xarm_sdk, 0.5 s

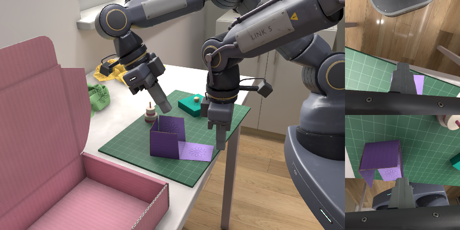R 489 -171 881, -46 19 -87, -38 -93 0, 0. L 370 -98 810, -3 1 -100, 37 93 0, 0. Base. Camera 553 465 1236, -11 -85 -51, -99 14 -2
right.set_servo_cartesian([489.1, -170.5, 881.2, -179.7, 29.9, -22.1])
right.set_gripper_position(0)
left.set_servo_cartesian([370.0, -98.3, 810.5, 179.9, -1.9, 158.1])
left.set_gripper_position(0)
base.move(0.0, 0.0, 0.0)

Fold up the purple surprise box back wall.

right.set_servo_cartesian([490.8, -170.4, 868.2, -180.2, 30.2, -21.3])
left.set_servo_cartesian([373.4, -100.7, 797.9, 179.9, -2.0, 158.6])
left.set_gripper_position(1)
